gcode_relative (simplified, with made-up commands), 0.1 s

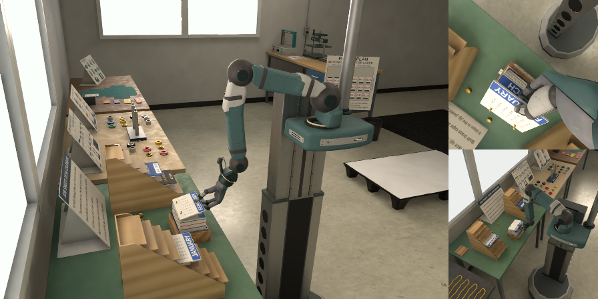R -51 -469 962, -11 -94 -33, -5 33 -94, 2, tips 15 38 124, 21 55 124, 5 55 125. Base. Camera 1238 -818 1750, -87 31 -38, 32 95 2

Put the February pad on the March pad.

G91 G1 X0.0 Y0.1 Z-0.5 A1.4 B-0.4 C0.0 S9.3
M100 (thumb) 0.0 -0.9 0.0
